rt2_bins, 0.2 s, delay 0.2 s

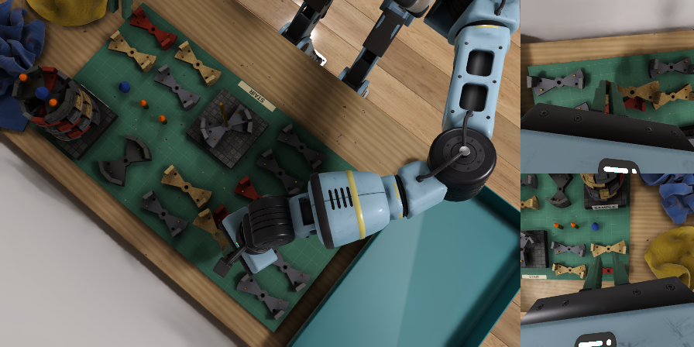R 481 -289 160, 42 9 -90, 20 -98 0, 18. L 715 188 79, 42 -14 -90, -32 -95 -1, 7. Base. Camera 689 250 1080, -14 -12 -98, -63 77 -1

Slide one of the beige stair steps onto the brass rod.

0 128 128 128 128 128 128 212 106 115 139 129 130 99 255 128 128 128
